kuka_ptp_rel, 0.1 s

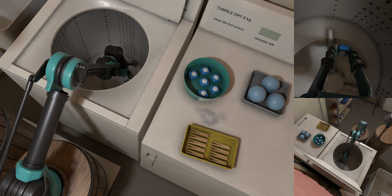R joints -93 66 148 -22 95 75, 265 657 92, 38 -7 -92, 26 -95 18, 30. Camera 582 125 1410, -13 34 -93, 90 43 3

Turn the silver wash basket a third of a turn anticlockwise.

PTP_REL {A1 0.26, A2 0.68, A3 0.52, A4 -0.02, A5 -0.10, A6 -0.25}
GRIP(29.1)
